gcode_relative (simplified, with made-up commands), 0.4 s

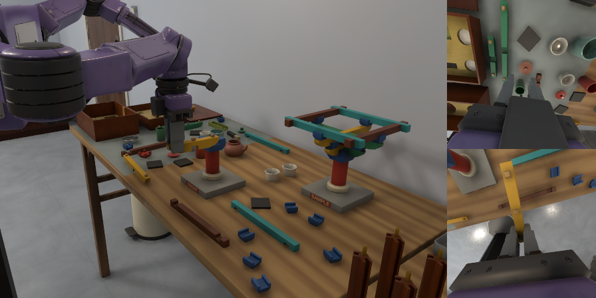R 442 -202 1004, 0 0 -100, 28 -96 0, 15. L 523 438 924, 0 1 -100, 30 -96 -1, 32. Base. Camera 361 -999 1304, 22 91 -36, 97 -24 0

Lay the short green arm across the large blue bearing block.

T1 G91 G1 X0.3 Y-0.4 Z0.4 A0.2 B0.2 C0.5 S7.8
T2 G91 G1 X-0.3 Y0.8 Z-0.4
M100 (base) -0.3 0.0 5.4
